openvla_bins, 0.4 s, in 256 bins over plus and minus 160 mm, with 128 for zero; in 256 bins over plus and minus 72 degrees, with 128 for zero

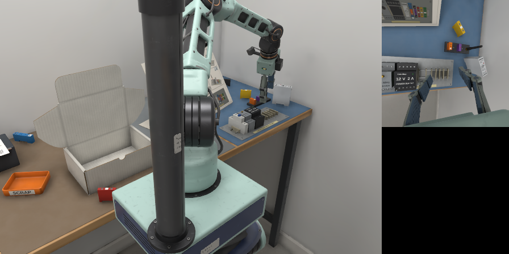R 313 -147 1292, 14 66 74, 47 -70 54, 80. Base. Camera 617, 0 -87 -49

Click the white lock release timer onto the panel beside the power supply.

154 107 150 154 167 171 162 128 128 128
